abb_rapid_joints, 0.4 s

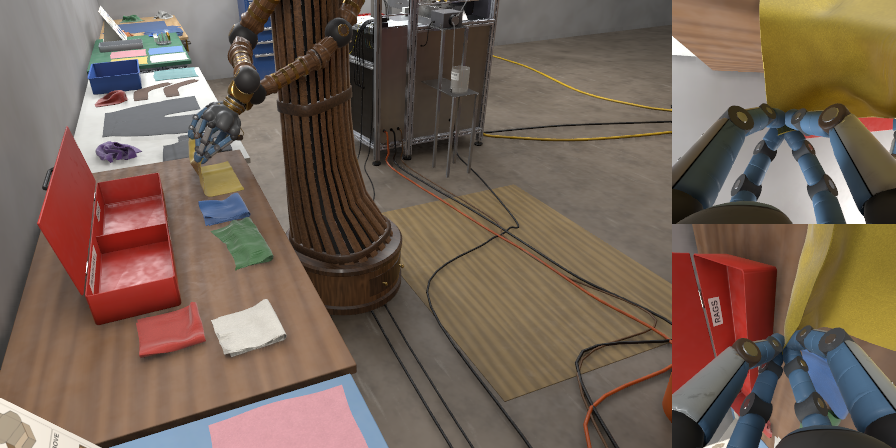R joints -7 -44 57 114 -4 -78 -54, -11 -773 988, -30 -57 -77, 88 14 -45, 0, tips 0 -10 182, 16 0 178, 3 7 182, -10 -1 184. L joints -92 35 -35 40 -43 -7 21, -187 -645 979, -29 -88 -37, 75 3 -66, 5, tips 0 13 178, 11 2 177, -1 -12 178, -12 -1 178. Torso joints 621. Base. Camera 1195 -1753 1599, -50 70 -51, 83 56 -3
T_ROB_R: MoveAbsJ [-7.2,-44.3,56.9,114.1,-3.8,-78.0,-54.2], vmax, fine, tool0;
T_ROB_R: g_MoveTo 0.0;
T_ROB_R: Set_thumb [0.0,-9.8,181.6];
T_ROB_R: Set_index [15.6,0.1,178.2];
T_ROB_R: Set_middle [3.1,7.1,182.5];
T_ROB_R: Set_ring [-10.3,-1.0,183.9];
T_ROB_L: MoveAbsJ [-92.5,35.2,-34.6,40.2,-43.5,-7.2,21.3], vmax, fine, tool0;
T_ROB_L: g_MoveTo 5.3;
T_ROB_L: Set_thumb [0.0,13.3,177.6];
T_ROB_L: Set_index [11.5,2.0,177.5];
T_ROB_L: Set_middle [-1.4,-11.6,177.7];
T_ROB_L: Set_ring [-12.2,-0.7,177.6];
Set_torso [621.5];
Set_base [0.0,0.0,0.0];

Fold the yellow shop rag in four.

T_ROB_R: MoveAbsJ [-6.8,-44.1,56.0,114.1,-4.3,-77.9,-53.7], vmax, fine, tool0;
T_ROB_R: Set_thumb [0.0,11.1,169.1];
T_ROB_R: Set_index [-4.3,0.1,166.7];
T_ROB_R: Set_middle [-0.2,-21.5,166.8];
T_ROB_R: Set_ring [21.1,0.5,166.2];
T_ROB_L: MoveAbsJ [-89.7,35.5,-40.9,41.9,-37.8,-9.4,19.3], vmax, fine, tool0;
T_ROB_L: g_MoveTo 0.0;
T_ROB_L: Set_thumb [0.0,9.1,175.1];
T_ROB_L: Set_index [4.3,-0.4,173.3];
T_ROB_L: Set_middle [0.4,-3.1,173.1];
T_ROB_L: Set_ring [-4.0,-0.5,173.2];
